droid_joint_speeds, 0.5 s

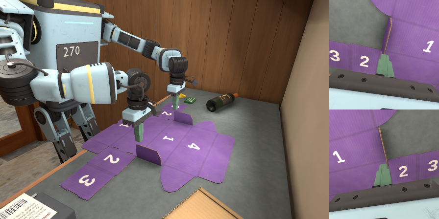R joints 74 35 -71 82 67 -90 50, 522 -227 83, 1 0 -100, -11 -99 0, 0. L joints 81 14 -78 64 69 -87 42, 555 92 84, 0 -1 -100, -11 -99 1, 0. Torso joints 504. Base. Camera 798 -729 450, -31 86 -41, 93 36 3

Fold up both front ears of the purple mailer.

[-0.30, 0.50, -0.05, 0.83, -0.08, 0.11, 0.36, 1.00, -0.23, 0.63, -0.07, 1.01, -0.10, 0.03, 0.40, 1.00, -0.001, 0.000, 0.000, 0.000]
